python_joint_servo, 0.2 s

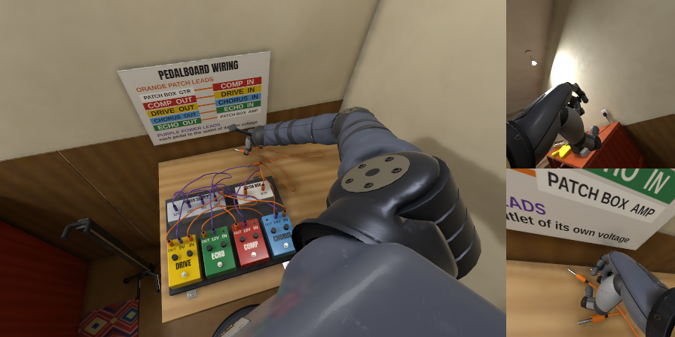R joints 42 58 -75 67 27 -34 105, 580 -508 49, 24 18 -95, 60 -80 0, 13, tips 17 27 106, 17 67 108, 6 43 74, -10 40 66, -21 39 60. L joints -1 65 -13 139 153 49 -97, 521 285 438, 86 0 -50, -50 0 -86, 33, tips 15 -13 110, 15 -80 110, 7 -43 74, -10 -40 66, -21 -39 60. Torso joints 866. Base. Head -46 52. Camera 102 -54 750, 43 -44 -79, -72 -69 0
right.servo_j([0.737, 1.004, -1.311, 1.162, 0.479, -0.592, 1.832])
right.gripper.move(0.013)
right.move_thumb(0.017, 0.027, 0.106)
right.move_index(0.017, 0.067, 0.108)
right.move_middle(0.006, 0.043, 0.074)
right.move_ring(-0.010, 0.040, 0.066)
right.move_little(-0.021, 0.039, 0.060)
left.servo_j([-0.019, 1.133, -0.230, 2.427, 2.662, 0.853, -1.698])
left.gripper.move(0.033)
left.move_thumb(0.015, -0.013, 0.110)
left.move_index(0.015, -0.080, 0.110)
left.move_middle(0.007, -0.043, 0.074)
left.move_ring(-0.010, -0.040, 0.066)
left.move_little(-0.021, -0.039, 0.060)
torso.move(0.866)
base.move(0.000, 0.000, 0.000)
head.move(-0.804, 0.906)

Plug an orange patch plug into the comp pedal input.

right.servo_j([0.692, 0.954, -1.244, 1.129, 0.372, -0.668, 2.012])
right.move_thumb(0.017, 0.028, 0.106)
right.move_middle(0.006, 0.043, 0.075)
right.move_ring(-0.010, 0.040, 0.067)
left.gripper.move(0.034)
left.move_index(0.015, -0.081, 0.110)
